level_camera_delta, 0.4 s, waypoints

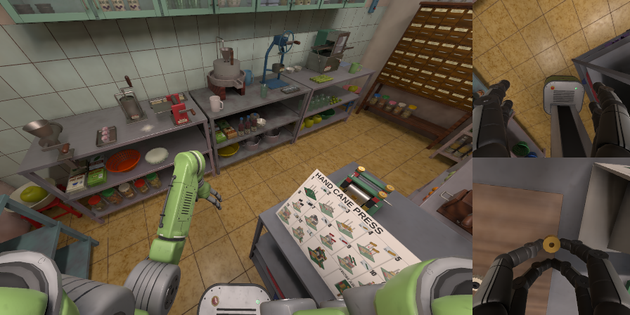R 529 632 -16, 0 100 0, -55 0 84, 19, tips 18 -17 146, 18 19 146, -18 5 146, -18 -5 146. L -144 619 324, 0 100 0, 100 0 -1, 126, tips 18 74 147, 18 -74 147, -18 -74 147, -18 74 147. Base. Camera 707, 0 72 69, 100 0 0

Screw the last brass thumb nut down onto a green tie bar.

R530480540501427500486t500516493i500476490m500477487r500521488 L501500500 B500500500
